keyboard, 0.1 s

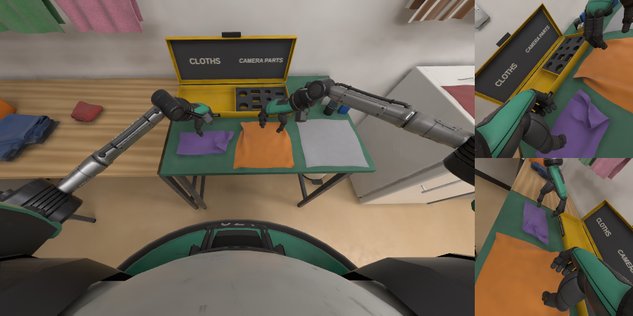R 131 478 415, 0 100 -1, -89 1 46, 47, tips 15 16 124, 21 78 125, 4 78 125, -13 78 122, -27 80 110. L -126 478 413, -1 100 1, -38 1 -93, 52, tips 15 -14 125, 21 -80 125, 4 -81 125, -13 -81 121, -28 -83 109. Base. Head 0 57. Camera 567, 0 87 50, 100 0 0

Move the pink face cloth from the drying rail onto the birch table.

B 0 25 0.0
